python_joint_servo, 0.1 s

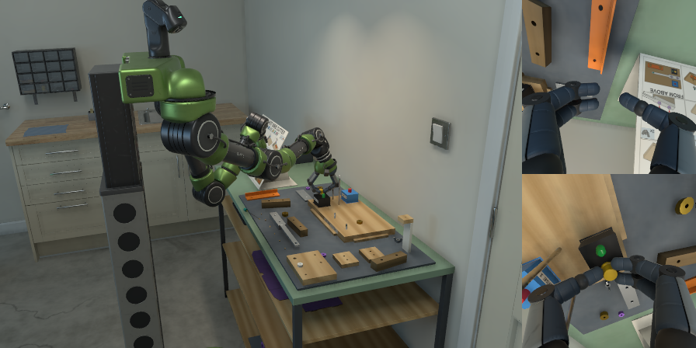R joints -41 56 41 -26 -79 -124, 629 214 77, -15 4 -99, -96 25 15, 11, tips 0 -15 129, 12 11 130, -12 14 131. L joints 25 11 128 -34 -108 -121, 463 448 138, 27 1 -96, -14 99 -2, 25, tips 0 22 130, 12 -20 130, -12 -20 131. Torso joints 585. Base. Camera -30 -1375 778, 24 91 -34, 96 -26 -3
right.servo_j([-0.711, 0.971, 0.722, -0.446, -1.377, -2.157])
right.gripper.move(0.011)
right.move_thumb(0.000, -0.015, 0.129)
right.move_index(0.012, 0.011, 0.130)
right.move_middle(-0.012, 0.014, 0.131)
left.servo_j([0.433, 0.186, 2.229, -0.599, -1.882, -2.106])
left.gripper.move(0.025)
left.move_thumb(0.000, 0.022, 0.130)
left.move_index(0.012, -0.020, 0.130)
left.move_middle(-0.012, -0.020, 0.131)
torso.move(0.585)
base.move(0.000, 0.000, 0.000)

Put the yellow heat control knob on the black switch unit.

right.servo_j([-0.712, 0.975, 0.700, -0.448, -1.361, -2.148])
right.gripper.move(0.000)
right.move_thumb(0.000, -0.014, 0.128)
right.move_index(0.012, 0.010, 0.129)
right.move_middle(-0.012, 0.012, 0.130)
left.move_index(0.012, -0.020, 0.131)
base.move(0.000, 0.000, 0.001)
